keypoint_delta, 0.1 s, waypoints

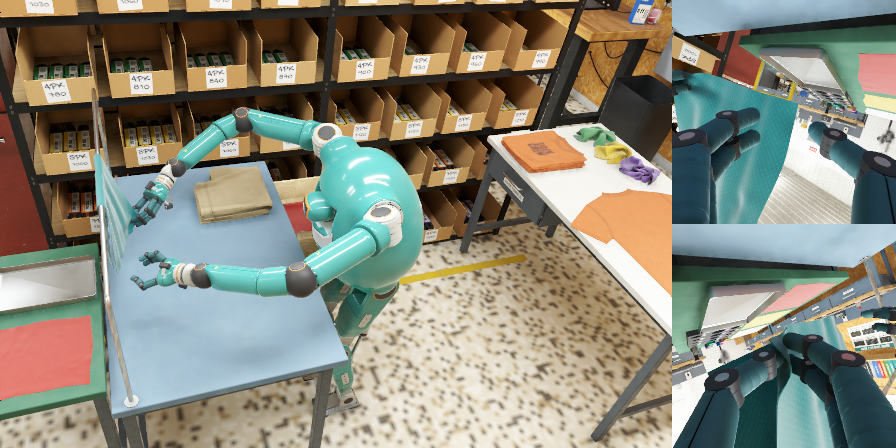R -536 1288 1445, -41 36 -84, 80 -30 -52, 0, tips 0 -5 146, 12 7 147, -12 5 147. L -462 1279 1213, -88 33 35, -27 26 -93, 44, tips 0 31 145, 12 -30 147, -12 -30 146. Base. Camera 2279, 6 65 76, 100 -10 0

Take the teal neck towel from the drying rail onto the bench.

R503499502497502501504499497t500529481i500477487m500477487 L500500501500501495502499503t500500500i500500499m500499500 B500500500
